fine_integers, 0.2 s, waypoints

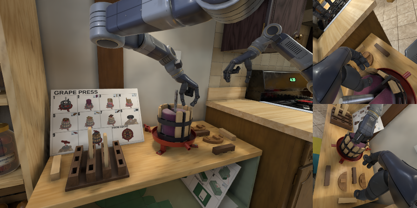R 388 -211 343, 0 0 -100, 50 87 0, 69, tips 15 4 124, 24 89 126, 6 88 125, -10 40 66, -21 39 59. L 438 21 230, -2 2 -100, 24 97 1, 26, tips 15 -26 125, 24 -67 126, 7 -67 125, -10 -41 63, -22 -40 56. Base. Camera -131 421 383, 90 -38 -23, -38 -92 4
38777,-21114,34290,8064,30350,-9,6926,1471,442,12424,2386,8894,12559,618,8843,12519,-984,3993,6605,-2096,3946,5947,43774,2111,22974,-3705,-30996,-225,2600,1540,-2609,12455,2375,-6713,12572,690,-6704,12538,-1002,-4081,6262,-2193,-4009,5633,0,0,0

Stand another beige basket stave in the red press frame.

38717,-20969,34282,8055,30343,-33,6931,1457,442,12426,2390,8936,12561,614,8860,12521,-993,4005,6566,-2067,3949,5950,40414,6661,23371,-3293,-31033,-233,2625,1546,-2567,12456,2373,-6766,12570,688,-6715,12535,-1003,-4085,6448,-2185,-4053,5770,2,19,3
